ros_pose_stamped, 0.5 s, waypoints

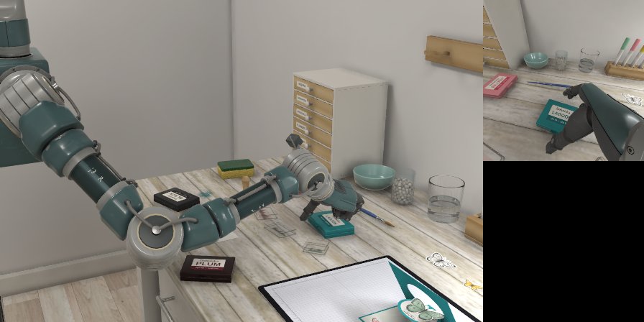R 660 -263 42, 10 53 -84, 99 -12 4, 96, tips 15 -12 123, 23 106 124, 6 106 125, -10 40 66, -21 39 59. Camera -19 -1317 605, 38 86 -33, 91 -41 -1
pose: {position: {x: 0.6599, y: -0.2632, z: 0.0416}, orientation: {x: -0.715, y: -0.641, z: -0.222, w: 0.168}}
gripper: {position: 0.0960}
thumb: {thumb_x: 0.0151, thumb_y: -0.0123, thumb_z: 0.1230}
index: {index_x: 0.0233, index_y: 0.1056, index_z: 0.1243}
middle: {middle_x: 0.0061, middle_y: 0.1063, middle_z: 0.1253}
ring: {ring_x: -0.0101, ring_y: 0.0403, ring_z: 0.0664}
little: {little_x: -0.0215, little_y: 0.0394, little_z: 0.0594}

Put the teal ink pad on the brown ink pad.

pose: {position: {x: 0.6599, y: -0.2636, z: 0.0121}, orientation: {x: -0.715, y: -0.641, z: -0.222, w: 0.168}}
thumb: {thumb_x: 0.0149, thumb_y: -0.0120, thumb_z: 0.1231}
index: {index_x: 0.0231, index_y: 0.1056, index_z: 0.1243}
middle: {middle_x: 0.0059, middle_y: 0.1063, middle_z: 0.1253}
ring: {ring_x: -0.0101, ring_y: 0.0404, ring_z: 0.0664}
little: {little_x: -0.0212, little_y: 0.0395, little_z: 0.0593}
